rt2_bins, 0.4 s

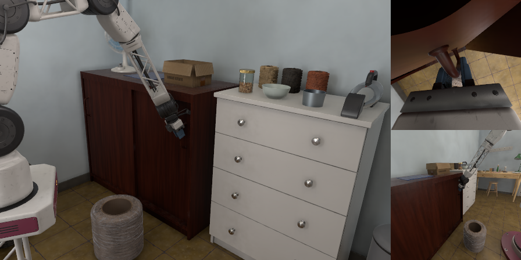R 784 451 664, 46 10 -88, 22 -98 0, 21. Camera 267 -981 1212, 37 87 -32, 92 -38 3

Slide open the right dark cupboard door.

0 101 181 128 128 128 128 255
